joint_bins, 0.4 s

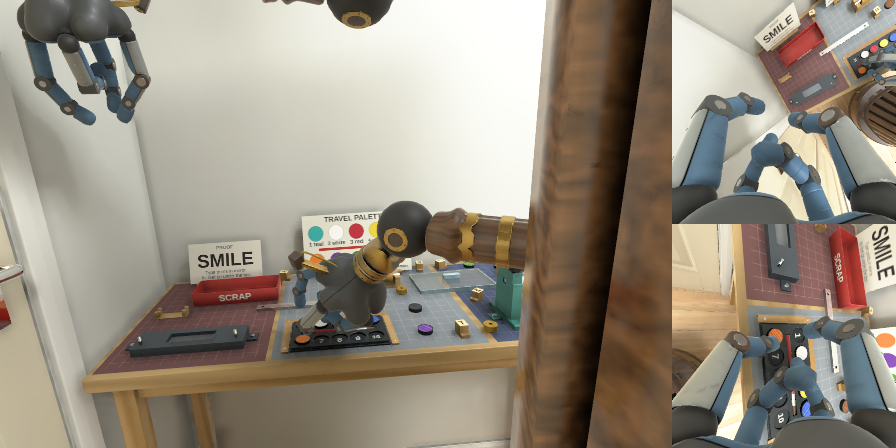R joints -30 -13 -14 104 -11 -50 101, 482 135 50, 55 39 -74, 57 -82 0, 29, tips 0 -22 179, 50 0 179, 0 27 178, 26 0 113. L joints -34 74 86 136 -58 -108 -4, 542 434 448, 39 0 -92, 0 -100 0, 30, tips 0 22 179, 50 0 179, 0 -27 179, 26 0 114. Torso joints 537. Camera -128 247 402, 94 -25 -25, -27 -96 -6

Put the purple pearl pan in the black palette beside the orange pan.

135 98 149 158 148 127 102 38 128 128 128 128 128 128 128 128 128 128 128 128 128 128 128 128 128 128 128 38 128 128 128 128 128 128 128 128 128 128 128 128 128
